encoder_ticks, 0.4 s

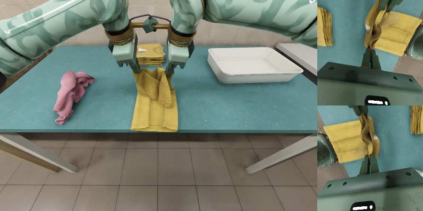R joints 124 21 -94 89 -114 95 130, 602 -36 172, 26 15 -95, 96 -1 27, 4. L joints 110 25 -74 92 119 -114 12, 609 77 174, 28 -14 -95, -96 0 -28, 4. Torso joints 169. Base. Head 0 49. Camera 226 0 417, 66 0 -75, 0 -100 0
3459,2282,982,3066,749,3124,3532,4,3296,2335,1208,3094,3401,754,2185,4,169,0,0,2048,2048,2603

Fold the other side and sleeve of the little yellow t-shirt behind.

3439,2310,979,3158,712,3102,3606,0,3270,2366,1196,3184,3365,779,2227,0,169,0,0,2048,2047,2603
